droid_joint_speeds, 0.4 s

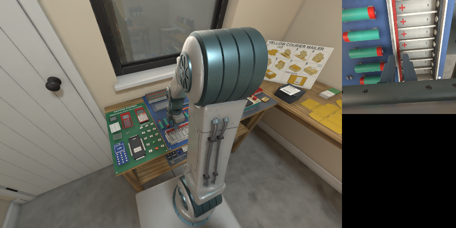R joints -1 6 -12 133 1 42 75, 390 -58 38, -1 -1 -100, -100 -7 1, 13. Torso joints 357. Base. Camera -2 121 586, 64 -25 -72, -37 -93 0

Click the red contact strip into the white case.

[0.06, 0.03, -0.03, -0.05, 0.04, 0.00, -0.12, 0.88, 0.000, 0.000, 0.000, 0.000]
